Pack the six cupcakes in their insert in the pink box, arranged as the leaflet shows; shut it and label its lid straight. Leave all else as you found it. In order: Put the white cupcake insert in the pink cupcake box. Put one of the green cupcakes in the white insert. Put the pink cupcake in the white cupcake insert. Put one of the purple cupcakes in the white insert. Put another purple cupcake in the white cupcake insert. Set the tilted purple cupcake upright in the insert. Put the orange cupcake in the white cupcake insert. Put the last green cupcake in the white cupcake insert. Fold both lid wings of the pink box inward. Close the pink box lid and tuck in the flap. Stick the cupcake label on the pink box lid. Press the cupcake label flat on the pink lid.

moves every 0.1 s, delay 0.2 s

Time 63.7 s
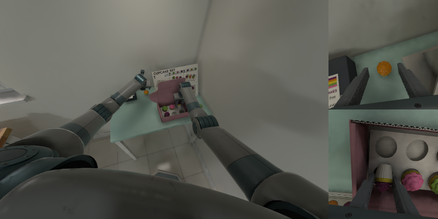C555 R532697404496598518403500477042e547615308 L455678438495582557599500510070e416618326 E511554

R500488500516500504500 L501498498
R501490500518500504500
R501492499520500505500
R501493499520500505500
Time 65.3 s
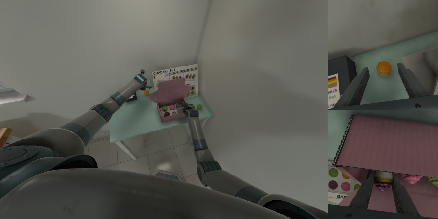C555 R532689404480553583403500477042e554649263 L455678438495582557599500510070e416618326 E511554

hold
hold
hold
hold
R500502501 L500510503
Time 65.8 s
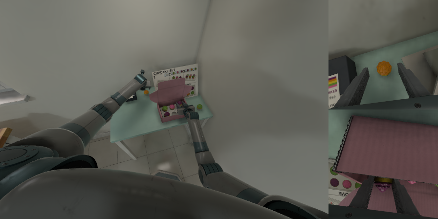C555 R532689404480550584403500476042e555649262 L455678438495582557599500510070e416618326 E511554

R500506502 L500522507500500501497
R500509503 L500531511
R500511501 L499532513
R500510500 L499531514
R500509498 L499528513
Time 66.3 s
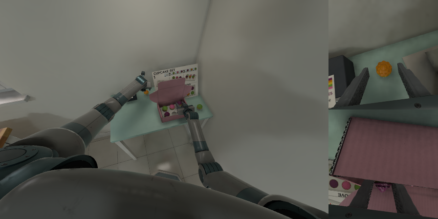C555 R532691405480550584403500476042e555649263 L454686441494582556599500510070e421618328 E511554

R501506498 L499524511
L499518510500500500495
hold
L500504502
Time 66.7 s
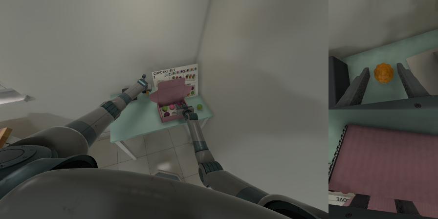C555 R532694405480550584403500476042e555649264 L454695446494582556599500510061e430616331 E511554

hold
R500498499500500500512 L500499498501500500479
hold
R500499499
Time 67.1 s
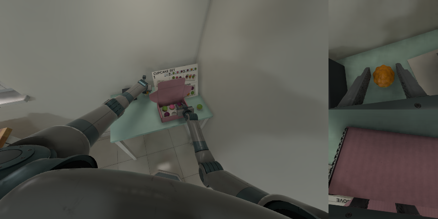C555 R532695404480550584403500476044e555649264 L454698447494583556599500510049e432615332 E511554

hold
hold
hold
hold
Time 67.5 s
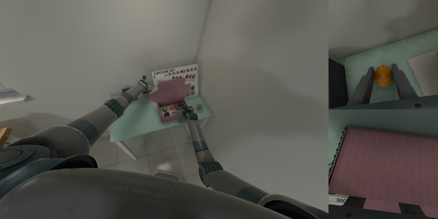C555 R532695405480551584403500476054e555649264 L454698447494582557599500510042e431615332 E511554

hold
hold
R500499499
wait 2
R501486497
R502471494
R502455493
R502444493499499500500
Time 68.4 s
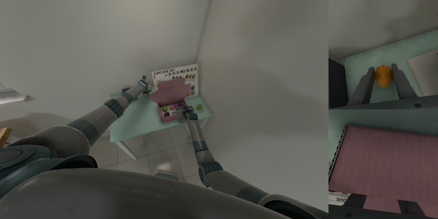C555 R532691404480551584403500476054e555649263 L454698447494582557599500510041e431615332 E511554

R499437493493493498500
R496435489486487497508
R493435483480487495500e518482542
R493438474477493493516 L501498499
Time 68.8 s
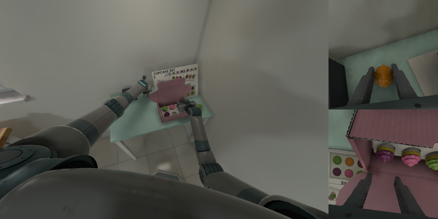C555 R532675402477554581404500473054e556649262 L454698447494582557599500510041e432615332 E511554

R501448460477504493500
R512461449478514493500
R520481449483520495500
R523496458487521497500
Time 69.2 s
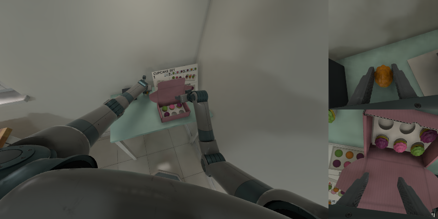C555 R532655391480575563404499471070e557644274 L454698447494582557599500510041e431615332 E511554

R518504473492516498500
hold
R505502494
hold
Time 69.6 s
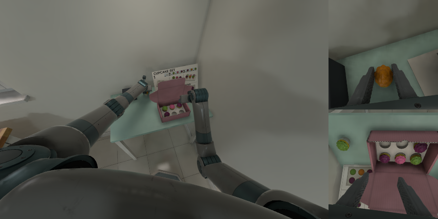C555 R537654381494582557401500489070e553645272 L454698447494582557599500510041e432615332 E511554

hold
hold
R514506502
R529513507
R546521511
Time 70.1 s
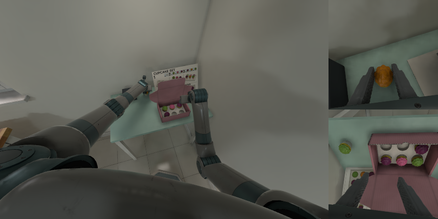C555 R538654380495583556400500490070e554645272 L454698447494582557599500510041e432615332 E511554

R555525513
R561528514
R562528515
R562530516
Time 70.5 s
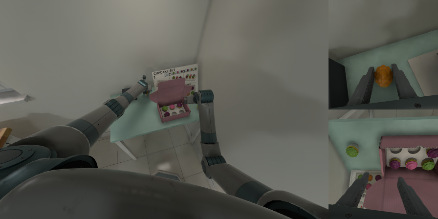C555 R552662384495583556400500490070e564645271 L454698447494582557599500510041e431615332 E511554

R559531516
R550530516
R538527514
R523518509
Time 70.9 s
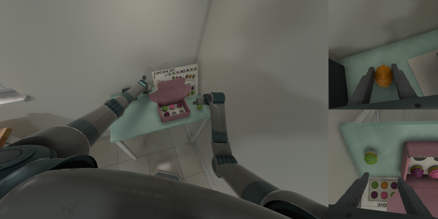C555 R572672390494583556400500490070e575644272 L454698447494582557599500510041e431615332 E511554

hold
hold
hold
hold
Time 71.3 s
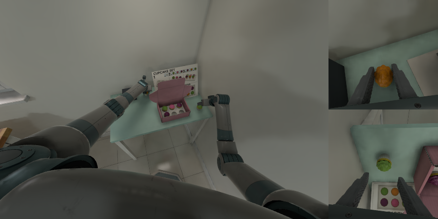C555 R579678393494583556400500490070e578643272 L453698447494582557599500510041e431615332 E511554

hold
R499511503
R498523506500500500497
R497531510
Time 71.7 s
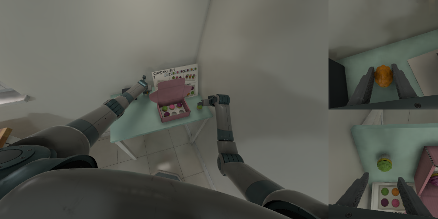C555 R579679393495583556400500490070e578643273 L453698447494582557599500510041e431615332 E511554

R498533512501500500497
R498532513
R499529512
R499524511
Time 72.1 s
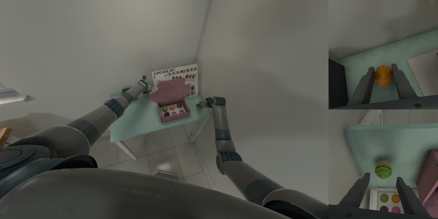C555 R579690397494583556400500490064e576642274 L454698447494582557599500510041e431615332 E511554

R499519510
R499512507
hold
hold
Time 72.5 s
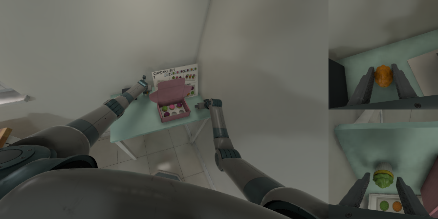C555 R578697401494582556400500490064e575641277 L454698447494582557599500510041e431615332 E511554

R500499499500500500477
hold
hold
hold
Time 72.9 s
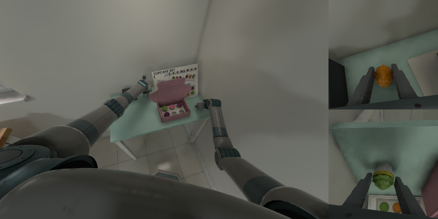C555 R578698402495582556400500490048e575640278 L454698447494582557599500510041e431615332 E511554

hold
hold
R500484498
R498469498500501500500
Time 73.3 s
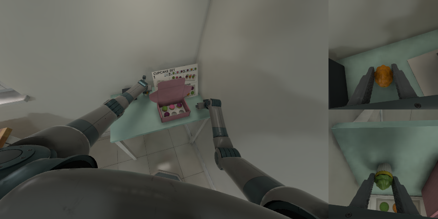C555 R578698402495582556400500490041e575640278 L453698447494582557599500510041e431615332 E511554

R490457497500508500500
R478454494500514500500
R463457491500517500500
R453461489500515500500
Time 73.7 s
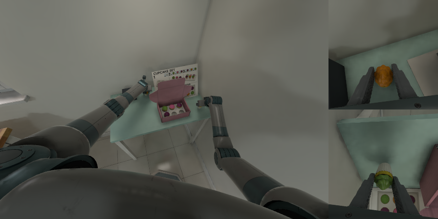C555 R576688401497582556400500495042e574640278 L453698447494582557599500510041e431615332 E511554

R445467487500507500500
R442473484500499500500
R440482479500489500500
R440491476500481500500
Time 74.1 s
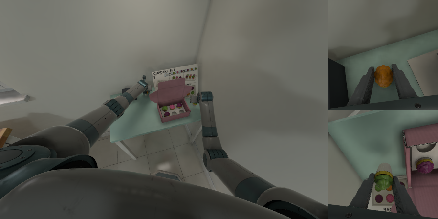C555 R559675397504582556400500507042e559642277 L454698447494582557599500510041e432615332 E511554

R446498476500478500500
R456500479500479500500e497505489
R473501486500486501500
R486500492
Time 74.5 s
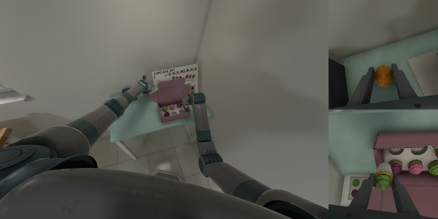C555 R542673391494582556401501489042e556644273 L454698447494582557599500510041e431615332 E511554

R495499497500497501500
R499499498
hold
hold
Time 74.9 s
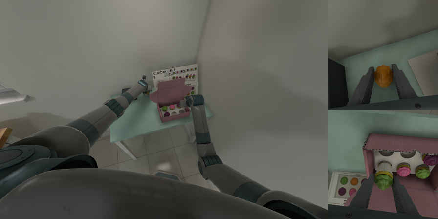C555 R537674388489582555402500480042e555645271 L454698447494582557599500510041e432615332 E511554

R501513499
R501527500
R501539499
R501542499
R501537499
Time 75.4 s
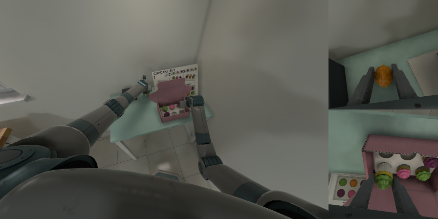C555 R537677389488583555402500479042e555646270 L454698447494582557599500510041e432615332 E511554

R501531499
R501525499
R501521498500500500512
R501514498
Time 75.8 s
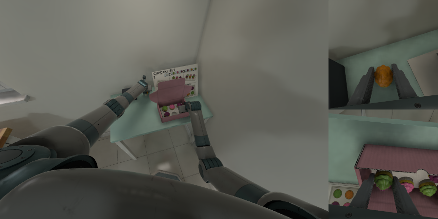C555 R537690389488583555402500479042e555647268 L454698447494582557599500510041e432615332 E511554

hold
hold
hold
hold
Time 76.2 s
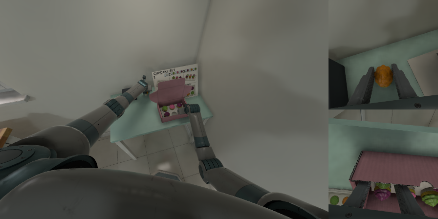C555 R537696389488583555402500480054e556647267 L454698447494582557599500510041e432615332 E511554

R502486493 L500481498
R503472486 L500465497
R504460483 L496454486500499500500
R504454483 L492453471500498500500
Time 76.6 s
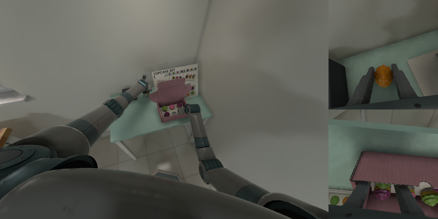C555 R537693387488583555402500480054e556648265 L453693447494582557599500510041e428615331 E511554

R505449487500498499500 L488459455500497500500e452515474
R506445493499495499500 L486466443500497500500e450518467
R511445505498487499500 L488474434499497500500e453518463
R518448519496479498500 L492479429499497500500
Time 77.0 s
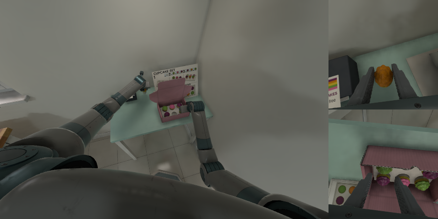C555 R539677383488583555403500478054e558648265 L451680436493582557599500513041e413619324 E511554

R522455531495473497500 L499483427
R523462538495469497500 L507485426500498500500
R521467542495468497500 L517488428
R520470543496467497500 L528490432e498518475
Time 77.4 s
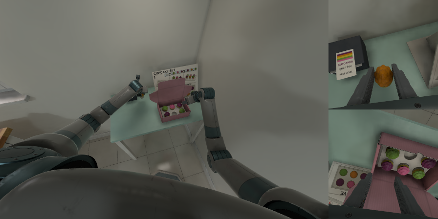C555 R545662391477586546412502452054e570638283 L449673413491582557599500515041e399624311 E511554

R520472543496469497500 L539493441
R521474543497471497500 L548495451
R520478541497475498500 L556497461
R517485537498480499500 L564499470499501500500
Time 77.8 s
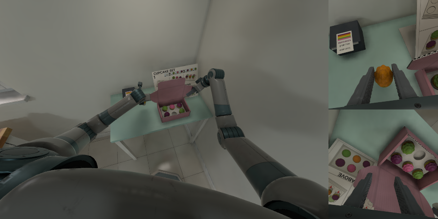C555 R550655404467589533432501427054e578624299 L458671395491582557599499516041e397629304 E511554

R513491528499486499500 L569501478e557516508
R507495516500492499500 L573501485499502500500e562513510
L575502490500503500500
L575502495500503500500
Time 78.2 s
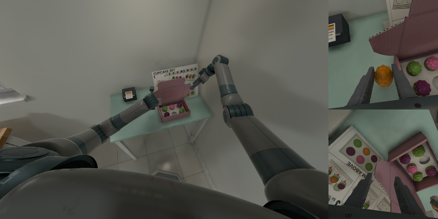C555 R555650417461590521451499413054e580599317 L481671385492582556599500515041e416636305 E511554

R501499498 L575504498500503500500
L573503501500504500500
L565503502
L551502502500503500500
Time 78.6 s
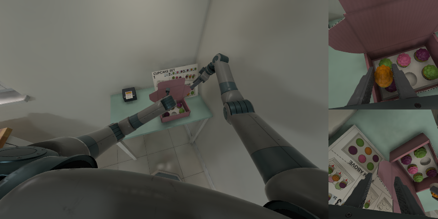C555 R555650417462590521452500412054e580598318 L503673384493583556599500512041e431637309 E511554

L535501501
L519500500e518499501
hold
hold
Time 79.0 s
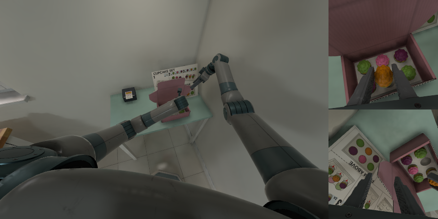C555 R555650417462590521452500412054e579598317 L520674385494583556600501509041e448635312 E511554

hold
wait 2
L498499499
hold
hold
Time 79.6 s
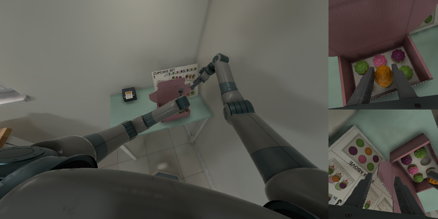C555 R555650417462590521452500412054e580598317 L520673385495583556600500509041e449635311 E511554

L498499499
hold
R499499498
hold
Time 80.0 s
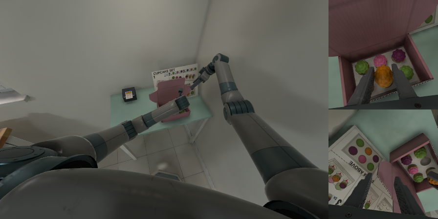C555 R555650417462590521452500412054e580598317 L520674385495583556600500509041e448635311 E511554

L500501499
L500512499
L500525499
L499536499
L499542499
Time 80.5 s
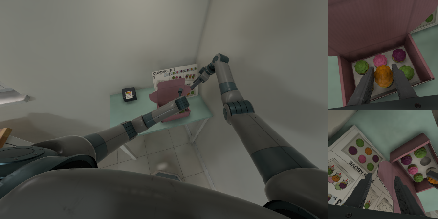C555 R555650417462590521452500412054e580599317 L520677385495583556600500509041e448636310 E511554

L499538499
L500532499
L500525499
L500522499500501499512
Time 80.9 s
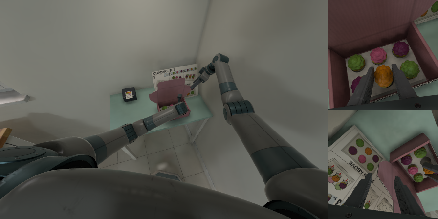C555 R555650417462590521452500412054e580599317 L520690385494583556600501509041e448638307 E511554

L500515499
hold
L499502499501500500500
hold
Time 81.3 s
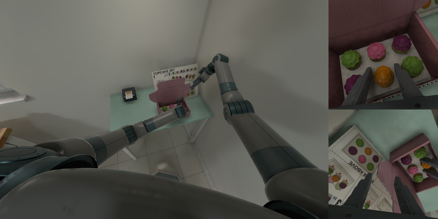C555 R555650417462590521452500412054e580599317 L520696385495583556600500508053e448639306 E511554

hold
L500498499500500500500
hold
hold
hold
